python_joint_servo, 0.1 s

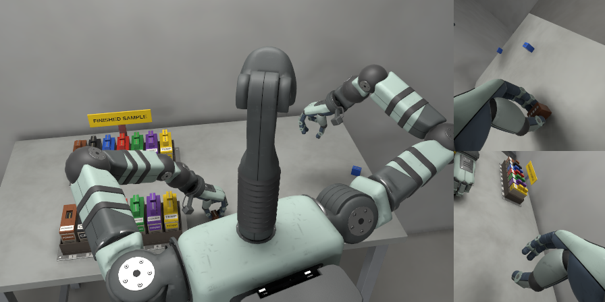R joints 154 81 45 106 68 -16 -89, 451 -383 1072, 0 1 -100, 87 49 0, 29, tips 12 19 104, 20 60 105, 5 60 105, -9 34 55. L joints 102 10 53 92 16 -15 -93, 439 -74 876, 0 -1 -100, 6 100 -1, 14, tips 13 -25 105, 20 -51 106, 6 -52 106, -9 -34 55. Torso joints 755. Base. Camera -406 248 1873, 70 -30 -64, -40 -92 0
right.servo_j([2.687, 1.413, 0.791, 1.852, 1.181, -0.281, -1.561])
right.gripper.move(0.029)
right.move_thumb(0.012, 0.019, 0.104)
right.move_index(0.020, 0.060, 0.105)
right.move_middle(0.005, 0.060, 0.105)
right.move_ring(-0.009, 0.034, 0.055)
left.servo_j([1.777, 0.167, 0.922, 1.611, 0.285, -0.257, -1.618])
left.gripper.move(0.014)
left.move_thumb(0.013, -0.025, 0.105)
left.move_index(0.020, -0.051, 0.106)
left.move_middle(0.006, -0.052, 0.106)
left.move_ring(-0.009, -0.034, 0.055)
torso.move(0.755)
base.move(0.000, 0.000, 0.000)

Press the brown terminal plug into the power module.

right.move_thumb(0.012, 0.018, 0.104)
left.gripper.move(0.000)
left.move_thumb(0.013, -0.032, 0.104)
left.move_index(0.020, -0.050, 0.105)
left.move_middle(0.006, -0.047, 0.105)
left.move_ring(-0.009, -0.034, 0.056)
